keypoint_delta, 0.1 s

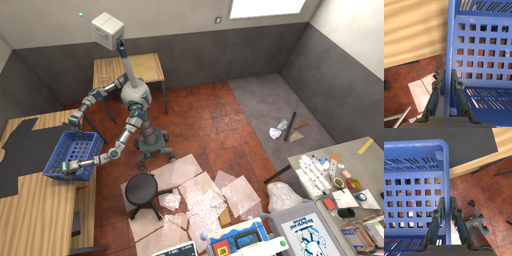R -977 1357 799, -34 94 1, 2 0 100, 10. L -892 1369 406, -32 95 1, 2 0 100, 10. Base. Camera 2041, 4 84 55, 100 -5 0

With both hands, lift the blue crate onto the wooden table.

R504496498499500505497501486 L498497504499499490500499510 B500500500
